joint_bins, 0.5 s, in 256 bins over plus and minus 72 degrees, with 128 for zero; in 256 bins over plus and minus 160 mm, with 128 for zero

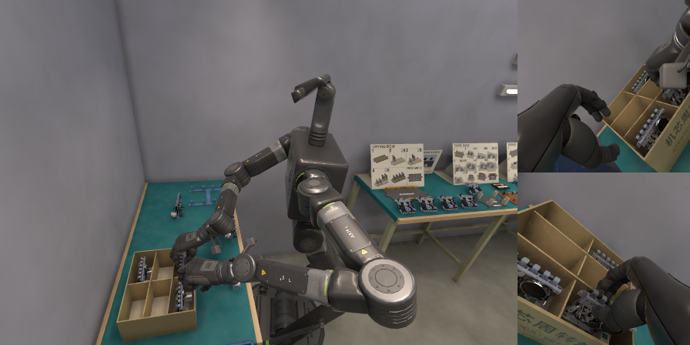R joints 59 -13 -91 76 11 -80 79, 436 215 904, 21 0 -98, 95 25 20, 9, tips 16 35 125, 24 59 125, 7 59 125, -10 43 56, -22 42 51. L joints 77 110 -101 135 36 -20 47, 340 380 1018, 33 -7 -94, -92 20 -34, 42, tips 15 -19 125, 24 -75 125, 6 -75 125, -10 -40 66, -21 -39 59. Torso joints 372. Base. Camera 179 865 1686, 1 -87 -50, -100 -5 8

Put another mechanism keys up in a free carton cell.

125 127 124 123 126 133 131 0 128 128 128 128 128 128 128 128 128 128 128 128 128 128 128 128 128 128 128 128 128 128 112 128 128 128 128 128 128 128 128 128 128 128 128 128 128 128 128 128 128 128
